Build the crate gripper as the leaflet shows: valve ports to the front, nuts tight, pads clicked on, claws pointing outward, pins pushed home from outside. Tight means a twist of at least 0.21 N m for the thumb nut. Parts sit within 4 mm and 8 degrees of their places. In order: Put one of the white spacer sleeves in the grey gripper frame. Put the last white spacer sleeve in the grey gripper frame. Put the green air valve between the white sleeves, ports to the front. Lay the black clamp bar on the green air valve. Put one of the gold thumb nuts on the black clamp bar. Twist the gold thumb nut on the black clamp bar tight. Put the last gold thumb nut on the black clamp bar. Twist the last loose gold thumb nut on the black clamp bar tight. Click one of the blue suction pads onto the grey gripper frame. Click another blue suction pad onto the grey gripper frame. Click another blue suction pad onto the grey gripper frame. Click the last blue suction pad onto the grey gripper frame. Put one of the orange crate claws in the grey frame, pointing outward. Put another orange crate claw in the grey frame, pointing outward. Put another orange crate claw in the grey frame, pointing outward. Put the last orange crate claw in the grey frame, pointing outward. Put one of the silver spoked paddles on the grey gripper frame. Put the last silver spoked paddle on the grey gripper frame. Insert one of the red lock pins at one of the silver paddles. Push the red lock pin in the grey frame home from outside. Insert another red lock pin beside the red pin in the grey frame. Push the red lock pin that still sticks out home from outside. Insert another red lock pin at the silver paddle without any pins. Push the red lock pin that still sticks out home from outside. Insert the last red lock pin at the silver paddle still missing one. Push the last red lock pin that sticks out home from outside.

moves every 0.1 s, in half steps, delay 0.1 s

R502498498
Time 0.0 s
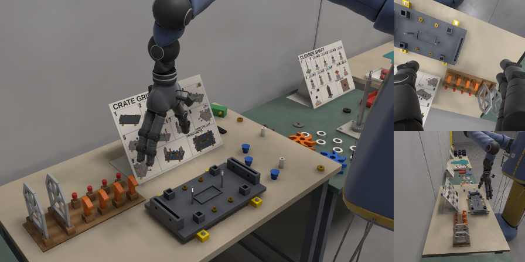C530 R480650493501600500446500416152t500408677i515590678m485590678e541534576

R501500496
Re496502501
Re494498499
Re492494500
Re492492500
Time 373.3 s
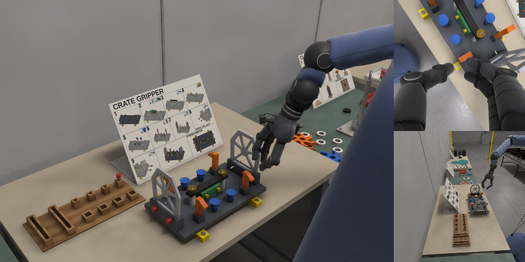C530 R550682519467594505487490599020t500478677i515521678m485521678e680566516

R407496513516474476500e344486556
R407496513518472476500e340484547
R405496513519472476500e334484536
R402496512522472477500e332482526
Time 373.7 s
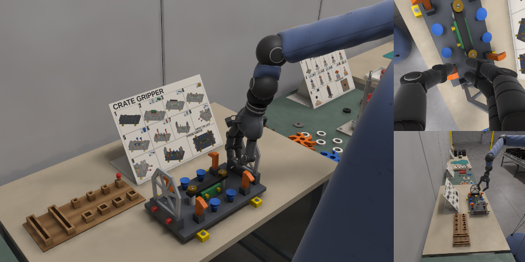C530 R531683523481598510466484593020t500478677i515521678m485521678e647563528

R400498512524470479500e334484516
R397496513527468480500e336484505
R393496514529468482500e340484494
R387498515531466481500e340490484
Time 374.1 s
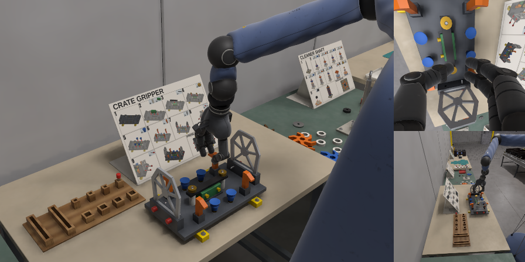C530 R510683527493597523443478579020t500478677i515521678m485521678e612559532

R383498516533464483500e342494475
R377496517538462484500e348496466
R375500517540462488500e353500459
R373500518541462492500e370502455
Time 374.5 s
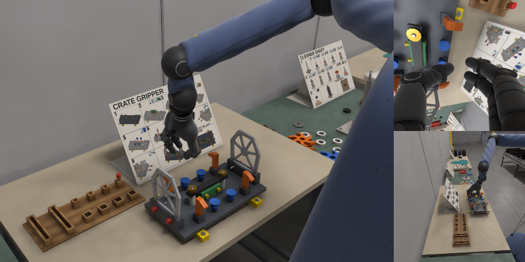C530 R486683532497590543422471556020t500478677i515521678m485521678e579557528

R377496517540462496500
R377500517540460498500e413530465
R381514518541460502500e430542469
R388534519540462504500e436544468
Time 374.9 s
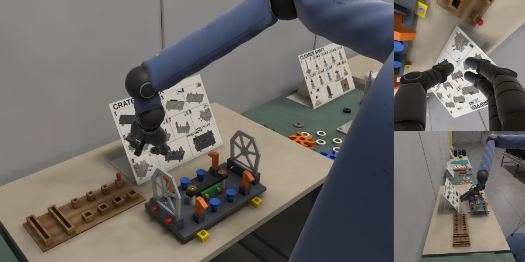C530 R459683538486576564409465523020t500478677i515521678m485521678e555558519

R409560515532468506500e454556475
R435584509524476507500e478582484
R464586505516486507500e490580490
R486574501507492505500e507574496
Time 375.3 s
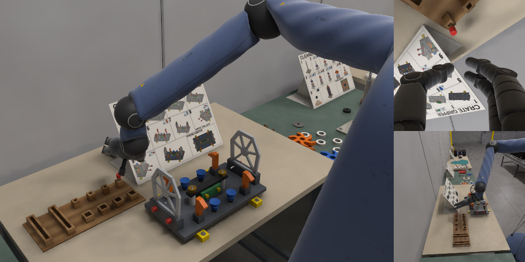C530 R438695542470560574408461494020t500478677i515521678m485521678e544570513

R498544498e517552503
R504518499e515526505
hold
hold
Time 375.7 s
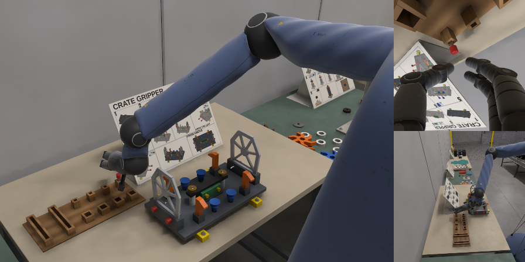C530 R436706542467557575409460490020t500478677i515521678m485521678e545581513

hold
hold
hold
R502498498
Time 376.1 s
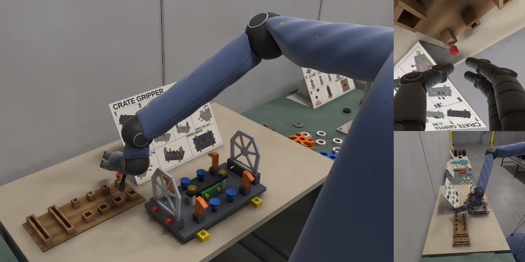C530 R436706542466557575409460490020t500478677i515521678m485521678e546581513

hold
hold
R499512494
R500528492498500500500
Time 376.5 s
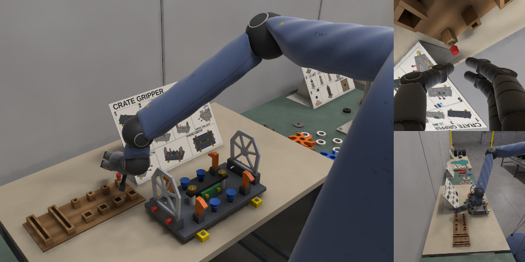C530 R436706543466557575409460490020t500478677i515521678m485521678e546581513

R501536494
R502532498e485516489
R501520496e488512490
hold
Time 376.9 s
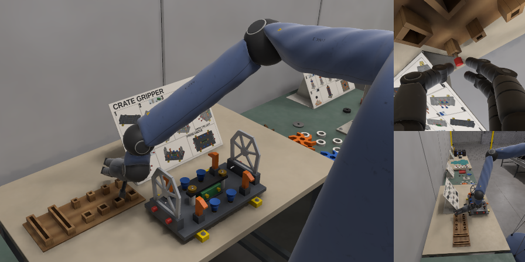C530 R436713542466558574409459490020t500478677i515521678m485521678e544585511

R502496498
hold
Rt500508500i500492500
hold
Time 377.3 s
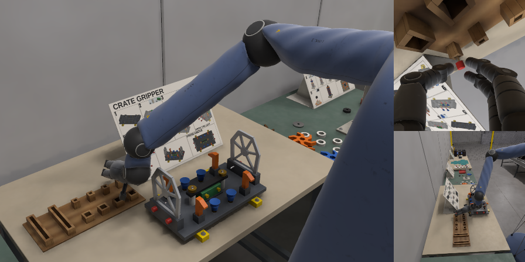C530 R437714542466558574409459490020t500478677i515521678m485521678e544586511

hold
Ri500495499
Rt500505499i500493498
Rt500506499i500490497
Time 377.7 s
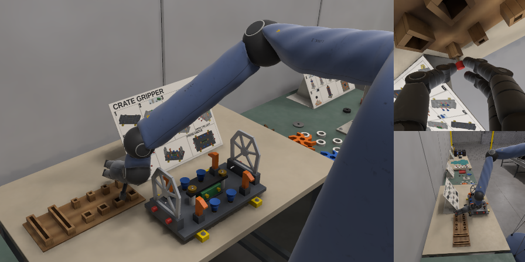C530 R436714542466558574409459490011t500484677i515516679m485521678e544586511

Rt500508498i500488496
Rt500508497i500486495
Rt500509496i500484494
Rt500509495i500483493
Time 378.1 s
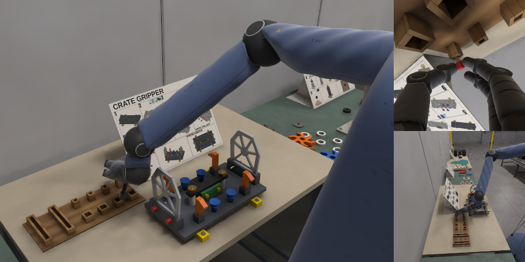C530 R436714542466558574409459490010t500485678i515515679m485521678e544586511

hold
hold
hold
R502476498
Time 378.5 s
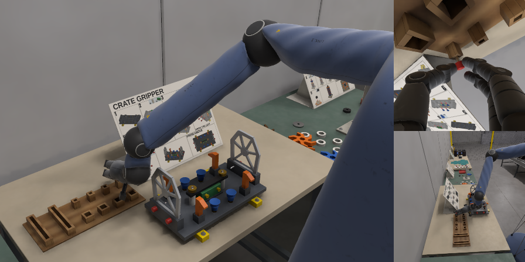C530 R436714542466558574409459490010t500485677i515514679m485521678e544586511

R502456498
R500448498e503474505
R499456496
R499470496
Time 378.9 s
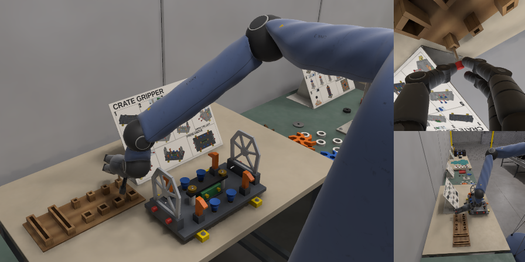C530 R437708542466558574409459490009t500485677i515514679m485521678e546582513

hold
hold
hold
R502468498
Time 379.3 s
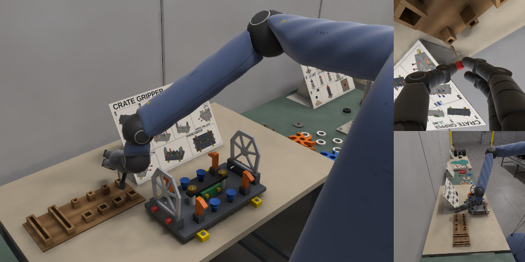C530 R437704542466558574409459490009t500485676i515514679m485521678e547580514

R508434498498502498500e517472511
R525406501493508495500e529458521
R546396505487514495500e540454526
R574408511476520493500e557456531
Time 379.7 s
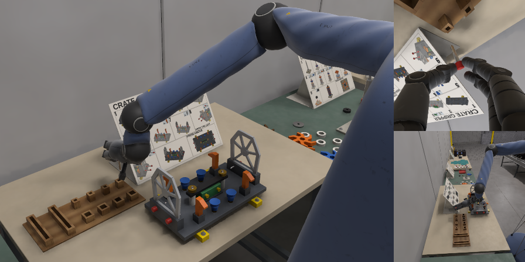C530 R439693542468560573408460493009t500485676i515514679m485521678e551574516

R597432517467528488500e564468532
R613452522463532487500
R621468522459534490500e565442528
R623478524458536492500e566418521
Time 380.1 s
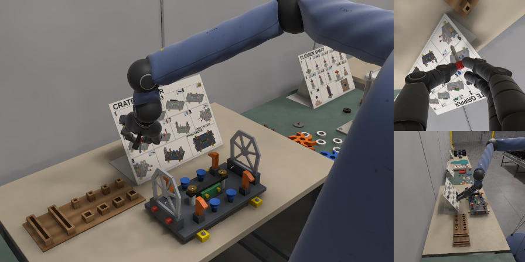C530 R459678545484576563407467517009t500485676i515514679m485521678e566566524

R623474524456536495500e580432522
R625476521455536499500e597448523
R630478525455536501500e617466523
R628476525456534503500e627490521
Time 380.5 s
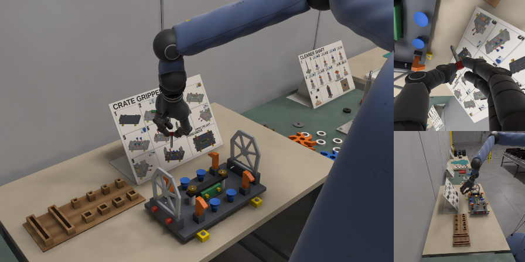C530 R485675550499592539415478548009t500485676i515514679m485521678e584551528

R627480523456534507500e636510517
R628478525457534511500e647520511
R631480522458534513500e649520502
R631480522458534515500
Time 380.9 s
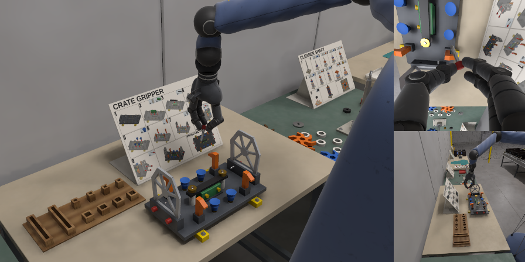C530 R512671554499599510431492572009t500485676i515514679m485521678e614550532

R629480523459534519500
R631482522459534521500
R631486522462534524500e646534464
R631504520464534526500e645534460
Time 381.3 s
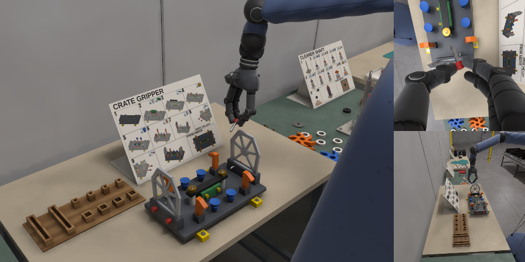C530 R539667558485597483450507587009t500485676i515514679m485521678e647556528

R626524515467534527500
R599562506473528526500
R567598499480522520500
R531618492488514513500
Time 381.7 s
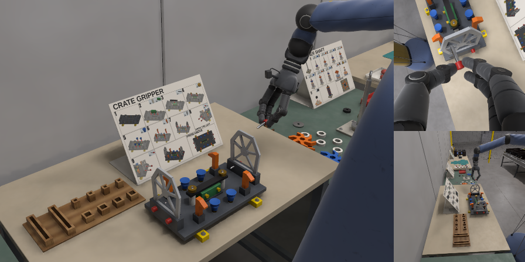C530 R563673561462587468469521593009t500485676i515514679m485521678e675564519

R505624485495506507500e488544502
R488622482
R484610481500502502500
R489586484
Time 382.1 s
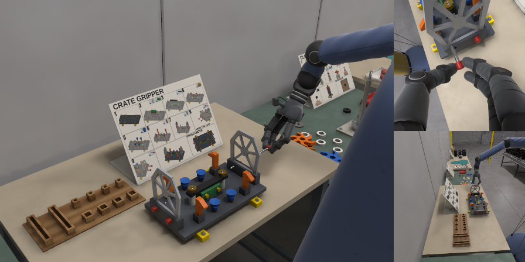C530 R566699559455582465473525593009t500485676i515514679m485521678e674573518

R493562487
R496532493
hold
hold
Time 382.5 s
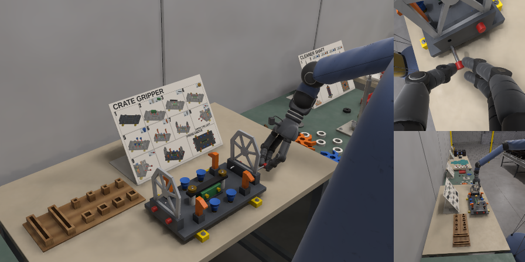C530 R565713557455582465474525593009t500485676i515514679m485521678e671580519

hold
hold
hold
R494498493
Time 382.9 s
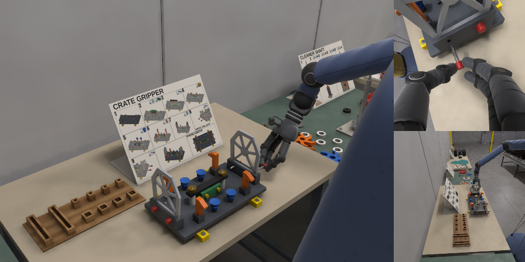C530 R564713557455582466474524593009t500485676i515514679m485521678e671580519

R489498488
R487498486
R489498488
R492498489
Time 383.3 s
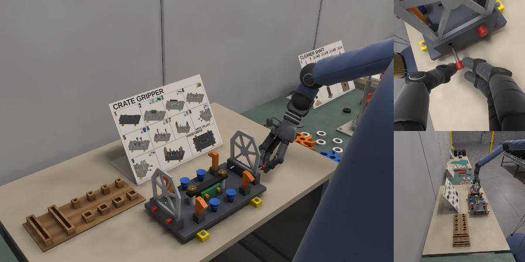C530 R562713556455582466474524593009t500485676i515514679m485521678e670581519

R494496491
hold
R497496496
hold
hold
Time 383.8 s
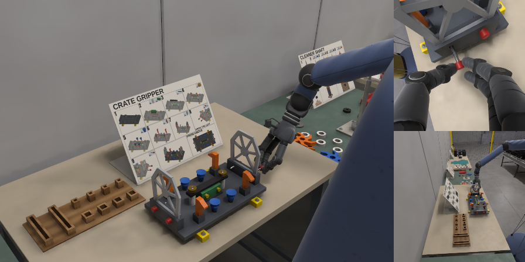C530 R561714555455582466474524593009t500485676i515514679m485521678e670581519

hold
hold
hold
R499494496
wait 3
R492496489
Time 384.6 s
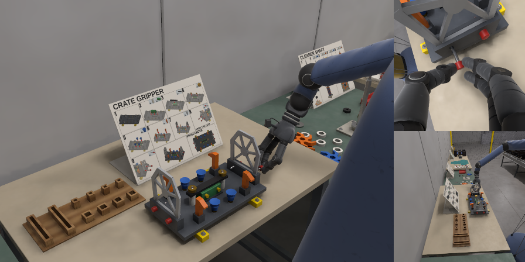C530 R561713554455582466474524593009t500485676i515514679m485521678e670581519

R484496481
R479496478
R480496480
R487496486
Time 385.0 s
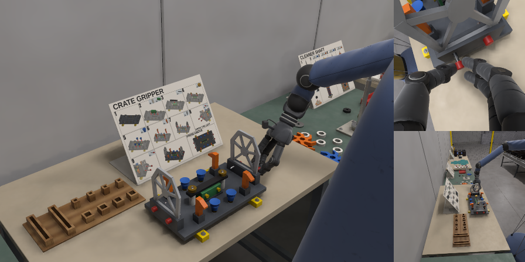C530 R558713551455582466474524593009t500485676i515514679m485521678e670581520

Rt500501500i500499499
Rt500502500i500498499
Rt500503500i500496498
R499498496i500496498
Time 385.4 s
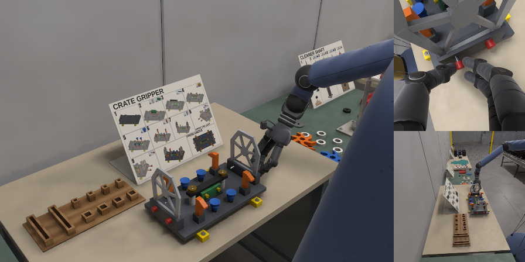C530 R557713550455582466474524593011t500484677i515515679m485521678e670582520

Rt500501500i500498500
Rt500499499i500501500m500501500
Rt500498499i500502500m500503500
Rt500496499i500503500m500504500
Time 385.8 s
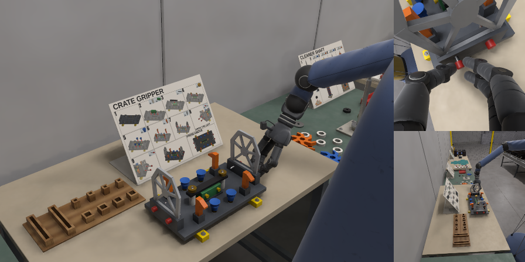C530 R557713550455582466474524593012t500483677i515516679m485521678e669582520

Rt500495500i500504500m500505500
Rt500494500i500506500m500502500
Rt500496500i500504499m500499500
R502496500t500498500m500496500
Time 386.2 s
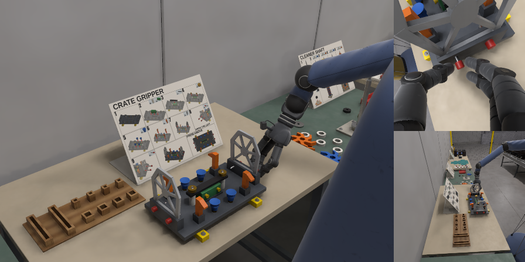C530 R557713550455582466474524593022t500478677i515521679m485525678e669582520

R515496511
R526496525m500498500
R515498536
R493500536
